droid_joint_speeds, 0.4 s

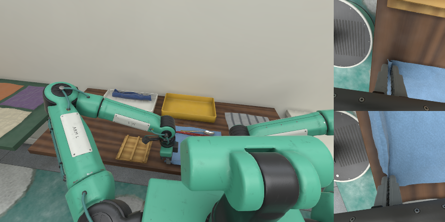R joints 119 36 -121 133 -81 60 2, 404 -119 24, 1 8 -100, 100 -7 0, 2. L joints 115 38 -118 130 -81 64 -9, 421 123 24, -1 -9 -100, 100 -7 0, 7. Torso joints 470. Base. Camera -68 114 698, 78 5 -62, 9 -100 4

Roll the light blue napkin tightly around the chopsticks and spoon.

[0.08, -0.02, 0.01, 0.19, -0.01, -0.03, 0.20, 0.98, 0.06, 0.04, 0.02, 0.21, -0.02, 0.00, 0.17, 0.93, 0.002, 0.000, 0.000, 0.000]
